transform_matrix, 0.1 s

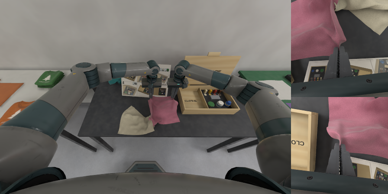R 627 -212 146, -1 0 -100, 0 100 0, 3. L 628 -42 145, -1 -1 -100, 0 100 -1, 2. Base. Head 0 52. Camera 133 -1 772, 61 0 -79, 0 -100 0
right matrix: -1.000 -0.002 -0.007 0.627 -0.002 1.000 0.001 -0.212 0.007 0.001 -1.000 0.146; gripper: 0.003
left matrix: -1.000 0.002 -0.006 0.628 0.002 1.000 -0.005 -0.042 0.006 -0.005 -1.000 0.145; gripper: 0.002
base: 0.000 0.000 0.000
head: 0.000 0.906

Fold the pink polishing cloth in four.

right matrix: -1.000 -0.001 0.001 0.655 -0.001 1.000 -0.001 -0.212 -0.001 -0.001 -1.000 0.121; gripper: 0.006
left matrix: -1.000 0.003 0.002 0.656 0.003 1.000 -0.006 -0.042 -0.003 -0.006 -1.000 0.121; gripper: 0.000
